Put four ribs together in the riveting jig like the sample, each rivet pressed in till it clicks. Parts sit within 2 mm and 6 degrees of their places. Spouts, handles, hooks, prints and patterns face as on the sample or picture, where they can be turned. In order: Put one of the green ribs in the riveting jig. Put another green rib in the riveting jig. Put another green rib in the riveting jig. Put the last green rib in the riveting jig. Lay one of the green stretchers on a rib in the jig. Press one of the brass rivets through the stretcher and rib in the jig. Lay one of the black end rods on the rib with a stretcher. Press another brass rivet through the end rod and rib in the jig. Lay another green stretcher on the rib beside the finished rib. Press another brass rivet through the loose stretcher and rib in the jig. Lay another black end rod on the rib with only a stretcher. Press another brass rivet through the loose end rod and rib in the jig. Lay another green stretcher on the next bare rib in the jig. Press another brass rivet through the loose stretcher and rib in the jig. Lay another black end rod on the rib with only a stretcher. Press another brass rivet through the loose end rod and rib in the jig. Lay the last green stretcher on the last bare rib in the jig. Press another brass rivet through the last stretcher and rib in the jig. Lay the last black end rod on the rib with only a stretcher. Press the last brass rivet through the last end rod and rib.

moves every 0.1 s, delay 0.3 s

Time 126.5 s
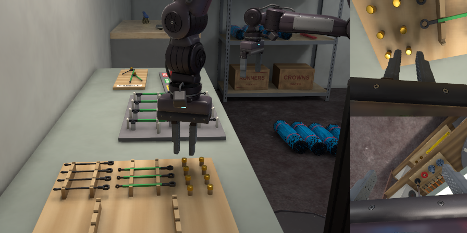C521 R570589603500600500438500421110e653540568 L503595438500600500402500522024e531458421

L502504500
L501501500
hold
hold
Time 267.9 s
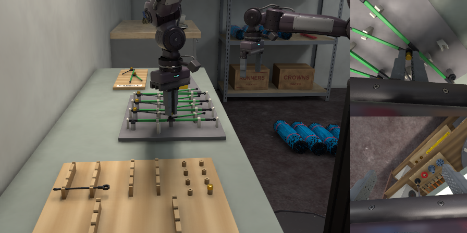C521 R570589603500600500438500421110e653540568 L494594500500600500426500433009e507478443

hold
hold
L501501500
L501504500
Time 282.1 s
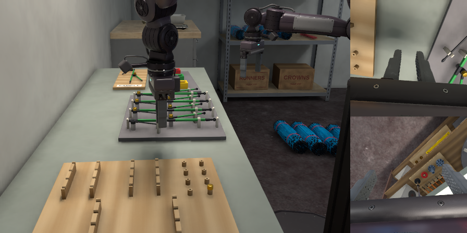C521 R570589603500600500438500421110e653540568 L491588460500600500467500595024e528466422

L526500446500467500500
L525499446500467500500e533492490
L525499447500467500500e534496491
L525501449500468501500
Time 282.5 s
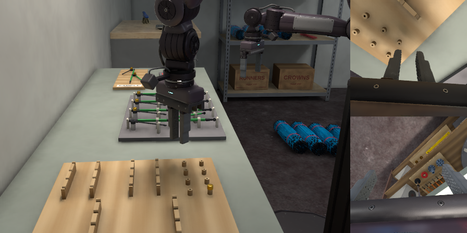C521 R570589603500600500438500421110e653540568 L502588436500600500425500566024e544460415

L522504457500473500500
L516507468500480500500
L509510481499488500500
L504510492499495500500
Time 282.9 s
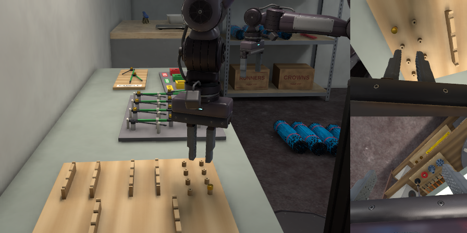C521 R570589603500600500438500421110e653540568 L513589414500600500403500524024e557458412

L501508499
L500505500
hold
hold
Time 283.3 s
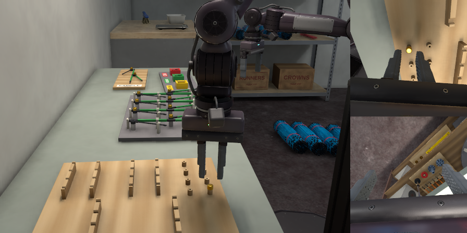C521 R570589603500600500438500421110e653540568 L515594409500600500401500513024e556461412

hold
L502502500
L502505500
L501508500e497508500
L501510501
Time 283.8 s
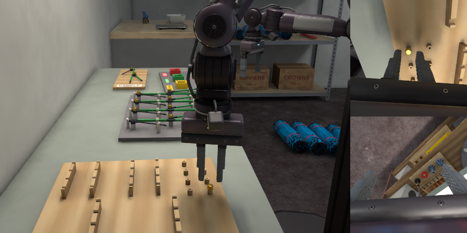C521 R570589603500600500438500421110e653540568 L515595409500600500401500513024e555461412

L501508501
L501504500
L501501500
hold
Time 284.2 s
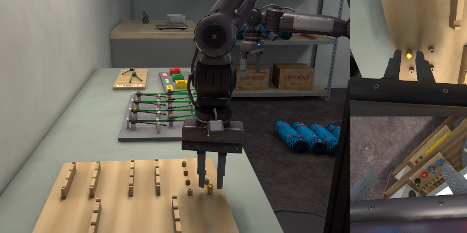C521 R570589603500600500438500421110e653540568 L515599409500600500401500513024e554464412

hold
L501499500500500500476
hold
hold
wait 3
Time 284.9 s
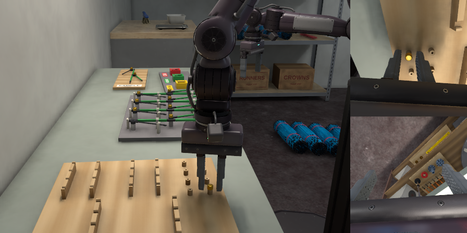C521 R570589603500600500438500421110e653540568 L515600409500600500401500513024e553465413

hold
hold
L501494501
L501488501
L502481501
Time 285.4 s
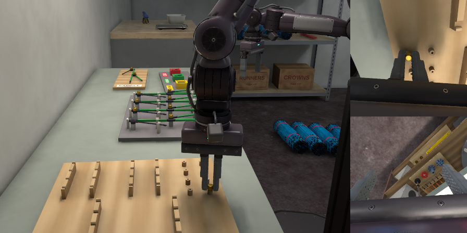C521 R570589603500600500438500421110e653540568 L515600409500600500401500513010e553465413

L500476503500498500500
L495479510500493500500
L489486521500488500500
L480493536500479500500e495511500
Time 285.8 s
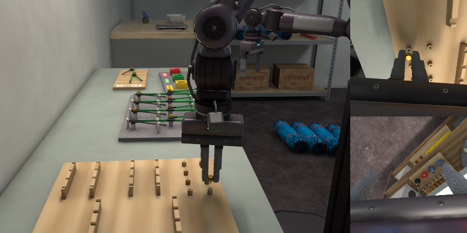C521 R570589603500600500438500421110e653540568 L515592410500600500401500512010e557460412

L473497548500472500500e486519501
L470499555500468500500e477520503
L470499556500467500500e470520506
L470499556501467500500
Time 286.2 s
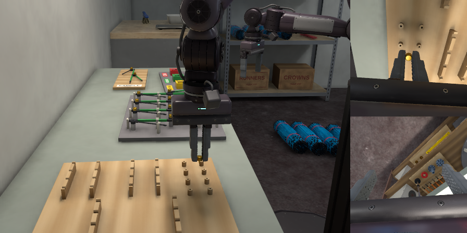C521 R570589603500600500438500421110e653541568 L507588424500600500402500482010e555463412

L469499556501466501500e452506517
L469499555500466501500e443497524
L470499557500466500500e444499531
L471500557500465500500
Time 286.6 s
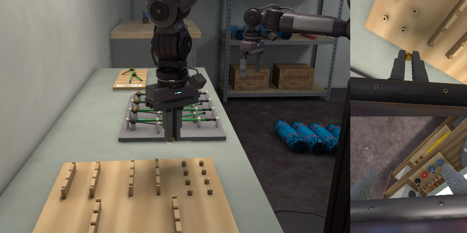C521 R570589603500600500438500421110e653540568 L492588449499600500423500436010e539470417

L470499557500466500500
L472499554501467500500
L473498551501469501500
L479499540500475501500
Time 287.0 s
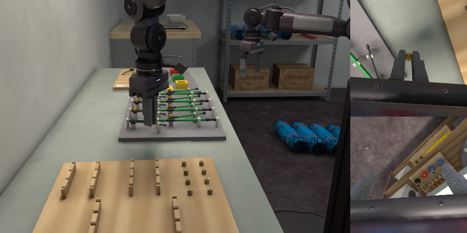C521 R570589603500600500438500421110e653540568 L478589474500600499464499407010e515470432

L487500527500483500500
L494500514501491500500
L498500504
hold
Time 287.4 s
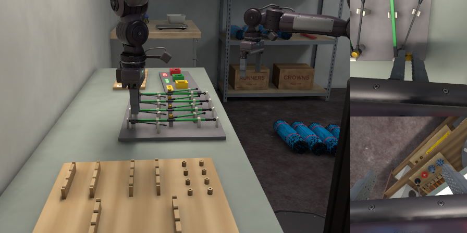C521 R570589603500600500438500421110e653540568 L468589492500600499501499400010e504472446

L501500500
hold
hold
hold
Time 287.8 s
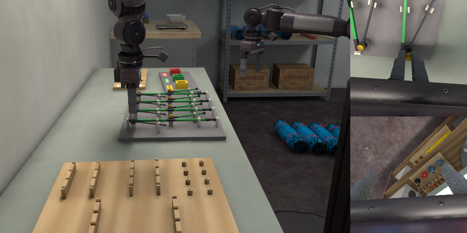C521 R570589603500600500438500421110e653540568 L467589493500600500504500400010e503473447

hold
L502500499
L502502500
L501506500
L501508500
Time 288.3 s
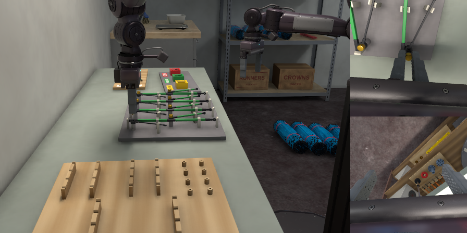C521 R570589603500600500438500421110e653540568 L467589493500600500504500400010e503473447

L502508500
L502507500
L501505500
L501502500
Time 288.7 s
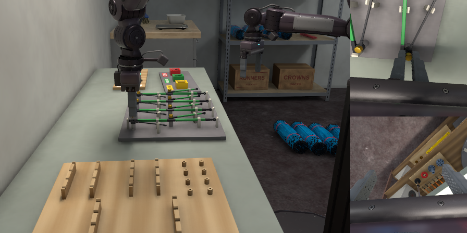C521 R570589603500600500438500421110e653540568 L468593493500600500504500400010e503474449

L501500500
hold
hold
L502501500
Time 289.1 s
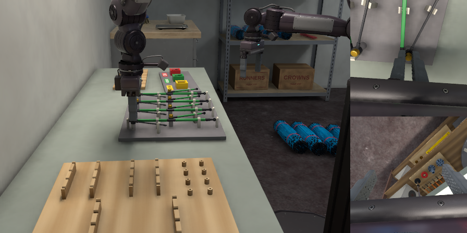C521 R570589603500600500438500421110e653540568 L467595493500600500504500400010e502475450

L502503500
L501505500
L501507500
L501508500
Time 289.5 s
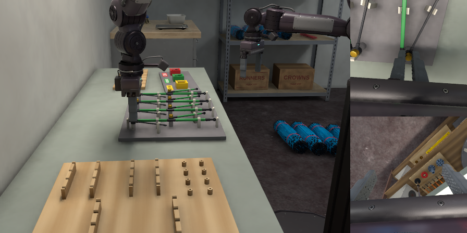C521 R570589603500600500438500421110e653540568 L468595493500600500504500400010e502475450

L501509500
hold
hold
L502505500
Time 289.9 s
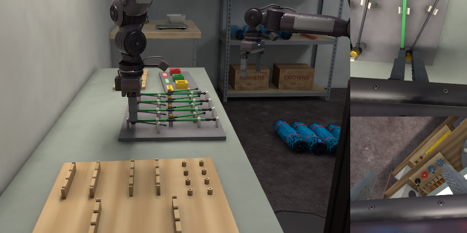C521 R570589603500600500438500421110e653540568 L467595493499600500504500400010e502475450

L502503500500500500500
L502501500
L502499500
hold
hold
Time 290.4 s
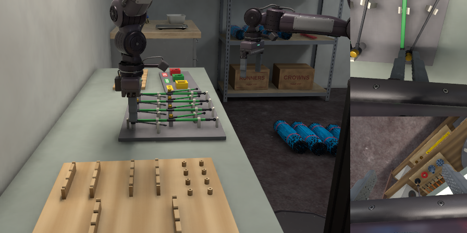C521 R570589603500600500438500421110e653540568 L467595493500600500504500400010e502475450

L501499500500500500510
L501499500500500500508
hold
hold
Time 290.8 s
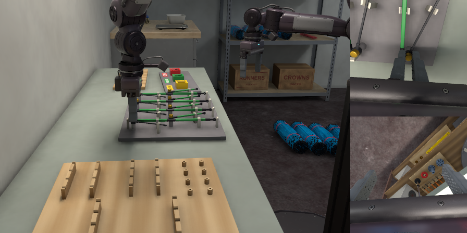C521 R570589603500600500438500422110e653540568 L467595493500600500504500400010e502475450

hold
hold
L502497500
L502493500
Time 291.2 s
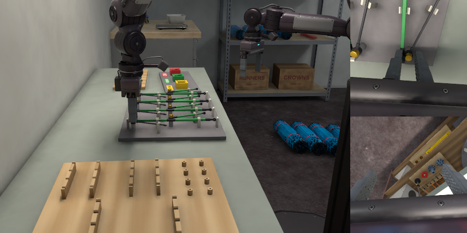C521 R570589603500600500438500421110e653540568 L467595493500600500504500400018e502475450

L501486500
L501477500
L507469500500502500540
L517464501500505500540
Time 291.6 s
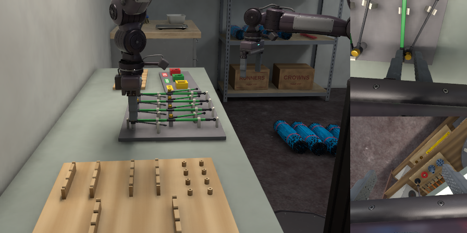C521 R570589603500600500438500421110e653540568 L468592493500600500504500400018e503474448

L530463501500510500540
L543462501499515500540
L548465502499517500540
L546471502500517500532
